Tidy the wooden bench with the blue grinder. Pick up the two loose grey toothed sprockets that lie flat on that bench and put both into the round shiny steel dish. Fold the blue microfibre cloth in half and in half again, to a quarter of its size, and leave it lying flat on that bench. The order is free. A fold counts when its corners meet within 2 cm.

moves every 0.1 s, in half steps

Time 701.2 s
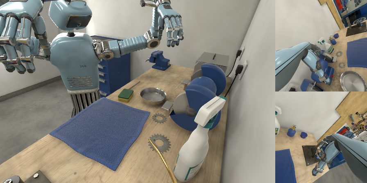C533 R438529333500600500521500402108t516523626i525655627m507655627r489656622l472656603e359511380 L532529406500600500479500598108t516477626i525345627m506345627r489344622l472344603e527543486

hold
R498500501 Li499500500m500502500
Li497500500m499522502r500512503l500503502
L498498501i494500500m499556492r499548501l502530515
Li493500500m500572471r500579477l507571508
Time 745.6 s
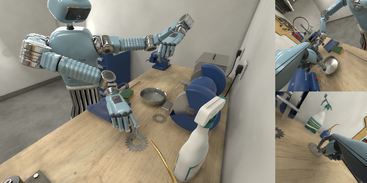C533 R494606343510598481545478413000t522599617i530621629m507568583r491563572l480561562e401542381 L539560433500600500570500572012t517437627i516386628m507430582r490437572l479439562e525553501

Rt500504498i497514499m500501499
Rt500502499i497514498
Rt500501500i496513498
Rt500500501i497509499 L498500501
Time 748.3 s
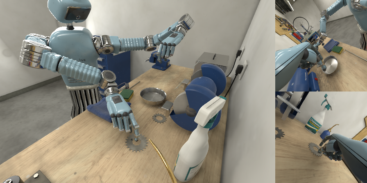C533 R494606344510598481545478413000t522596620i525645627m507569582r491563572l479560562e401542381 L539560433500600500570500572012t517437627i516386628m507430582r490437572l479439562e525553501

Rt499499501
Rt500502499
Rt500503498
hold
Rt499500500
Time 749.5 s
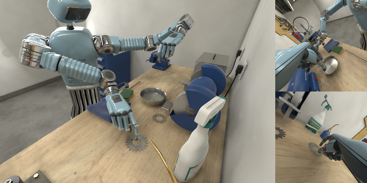C533 R493606346510598481545478414000t521596620i525645627m507569582r491563572l479560562e401541381 L539560433500600500570500572012t517437627i516386628m507430582r490437572l479439562e525553501

R497516515t500501500
R499526503t500499500
R503526496t500501499
R502518492t500499500
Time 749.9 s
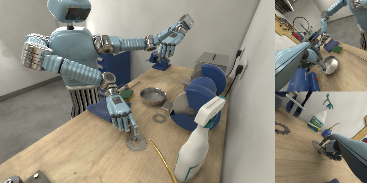C533 R493611347510598481545478413000t521596619i525645627m507569582r491563572l479560562e402544381 L539560433500600500570500572012t517437627i516386628m507430582r490437572l479439562e525553501

R504512491t499498502
R501512490t499497502
hold
Rt499496502
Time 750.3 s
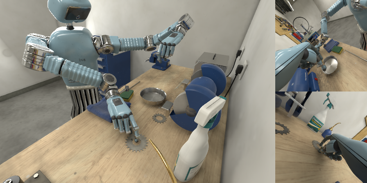C533 R494611346511597480545477414000t522598619i525645627m507569582r491563572l479560562e402545382 L539560434500600500570500572012t517437627i516386628m507430582r490437572l479439562e525553501

R499512498
hold
Ri500489502
Ri502486503
Ri504486502
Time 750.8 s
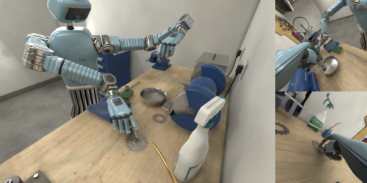C533 R494611346511597480545477414000t521598619i526634630m507569582r491563572l479560562e402545382 L539560434500600500570500572012t517437627i516386628m507430582r490437572l479439562e525553501

Ri503486501
R497512499i503486501
Ri502486500
Ri502486500
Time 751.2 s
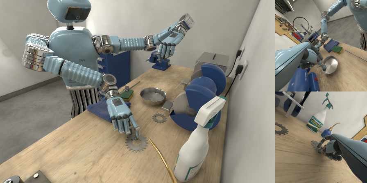C533 R494611345511597479544476414000t521597620i531626629m507568582r491563572l479560562e402545382 L539560433500600500570500572012t517437627i516386628m507430582r490437572l479439562e525553501

Ri500486500
Ri498487500
R498514505
L500500500
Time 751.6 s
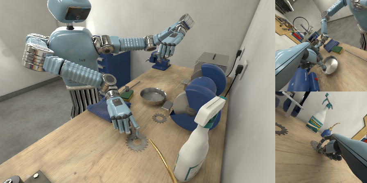C533 R494611345512597479544476414000t521596620i532622629m507568582r491563572l479560562e402545382 L539560433500600500570500572012t517437627i516386628m507430582r490437572l479439562e525553501

hold
Rt499498501
R498516505502500504500
R499516507498500501500
R498516508497498499500
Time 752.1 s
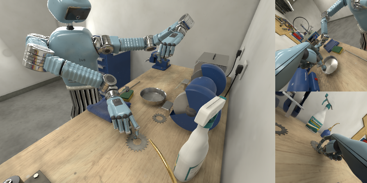C533 R494611345512597477544474414000t521596620i532621629m507568582r491563572l479560562e403546382 L539560433500600500570500572012t517437627i516386628m507430582r490437572l479439562e525553501

R498514508496498500500i498492500
Rt500497501
R498512505501498502500
Ri498491500
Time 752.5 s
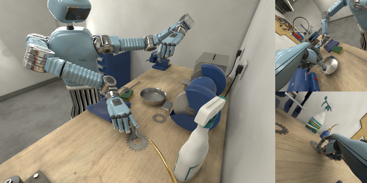C533 R494611345514596474544471415000t521596619i531621629m507568582r491563572l479560562e403546382 L539560433500600500570500572012t517437627i516386628m507430582r490437572l479439562e525553501

hold
R500510504501500502500t499497502
Rt499497502i499491500
hold
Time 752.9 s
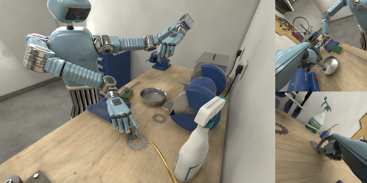C533 R494611345514595473543470415000t521596620i531620629m507568582r491563572l479560562e403546382 L539560433500600500570500572012t517437627i516386628m507430582r490437572l479439562e525553501

Ri498491499
Rt499497501i498491499
hold
R497506504
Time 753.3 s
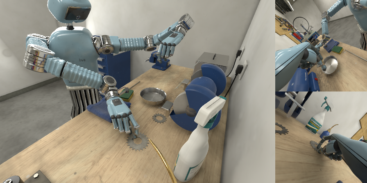C533 R494611345514595474543470415000t521596620i532619629m507568582r491563572l479560562e403546382 L539560433500600500570500572012t517437627i516386628m507430582r490437572l479439562e525553501

R497494504
R499482503
R498470501i498492499
R498474501i498492499 L498498501
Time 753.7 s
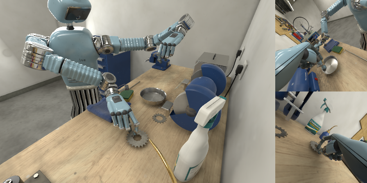C533 R494607346513596474544471415000t520593621i531617629m507567582r491563572l479560562e402544381 L539560433500600500570500572012t517437627i516386628m507430582r490437572l479439562e525553501

Rt499500500i498491499
hold
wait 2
R498498501
R497498499
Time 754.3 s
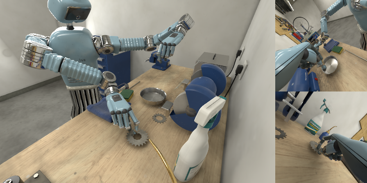C533 R494606346513596475544471415000t520592621i532616629m507567582r491563572l479560562e402542381 L539560433500600500570500572012t517437627i516386628m507430582r490437572l479439562e525553501

hold
hold
hold
Re496508497
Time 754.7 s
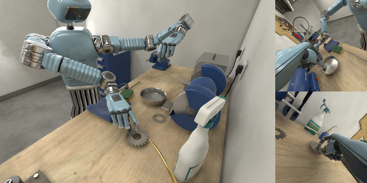C533 R494606346513596474544471415000t520592621i532616629m507567582r491563572l479560562e402542381 L539560433500600500570500572012t517437627i516386628m507430582r490437572l479439562e525553501

Re489524492
R498500501e486532492
R502488512503494501500
R511466533505484502500
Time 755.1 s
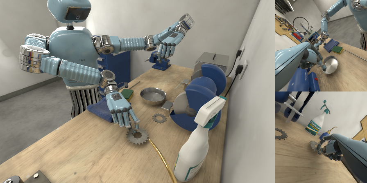C533 R495604348513596476547473416000t520592621i532616629m507567582r491563572l479560562e399546380 L539560433500600500570500572012t517437627i516386628m507430582r490437572l479439562e525553501

R520454558505476502500
R527460579506476503500
R532468592506476503500
R535472597506478503500
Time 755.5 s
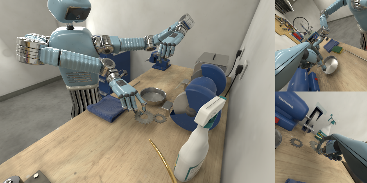C533 R501596366515597483562478425000t520592621i532616629m507567582r491563572l479560562e399538380 L539560433500600500570500572012t517437627i516386628m507430582r490437572l479439562e525553501

R535476597504482503500
R533480598504482503500
R534484600504482503500
R532486601504484503500
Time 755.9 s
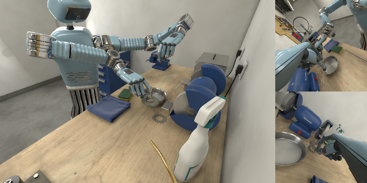C533 R509592388515598488572481434000t520592621i532616629m507567582r491563572l479560562e407534386 L539560433500600500570500572012t517437627i516386628m507430582r490437572l479439562e525553501

R530490597502484504500
R528494589501486502500e538486536
R524502573501486502500e533494532
R517510557501486502500e518522513
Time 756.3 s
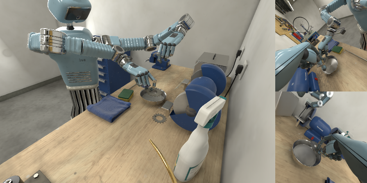C533 R515591407514599490580483442000t520592621i532616629m507567582r491563572l479560562e415532393 L540560433500600500570500572012t517437627i516386628m507430582r490437572l479439562e525553501

R510510535501490502500e511534503
R503506514e505518502
hold
hold
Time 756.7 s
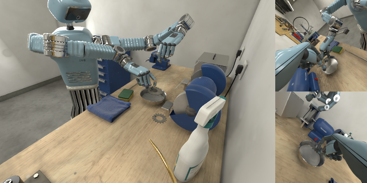C533 R516593410513599490581484444000t520592621i532616629m507567582r491563572l479560562e416536394 L539560433500600500570500572012t517437627i516386628m507430582r490437572l479439562e525553501

R499516498e501498502
R497534499e502518499
R498540501e504530500
R498540501e505530502
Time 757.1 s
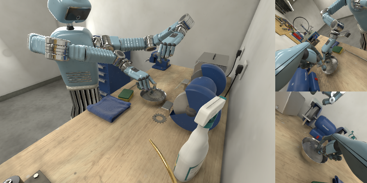C533 R516600410513599491581484444000t520592621i532616629m507567582r491563572l479560562e417540394 L539560433500600500570500572012t517437627i516386628m507430582r490437572l479439562e525553501

R497534499
R498526501
R498514501
R500504500
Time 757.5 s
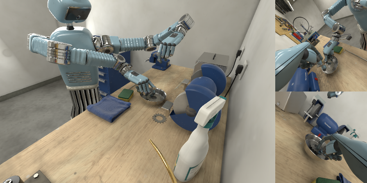C533 R516605410513599491581484444000t520592621i532616629m507567582r491563572l479560562e418543394 L539560433500600500570500572012t517437627i516386628m507430582r490437572l479439562e525553501

hold
hold
Rt499496502i501509500m500501500
Rt501507497i501513500m500501500
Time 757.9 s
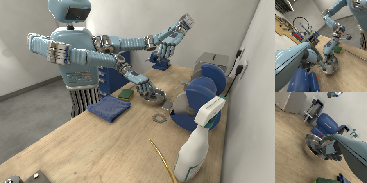C533 R516605410513599491581484444000t521593621i532620630m507567582r491563572l479560562e418543394 L539560433500600500570500572012t517437627i516386628m507430582r490437572l479439562e525553501

Rt501506497i500514500m500501500
Ri497514498m500500499
Ri497514498m500499500
Ri496512498
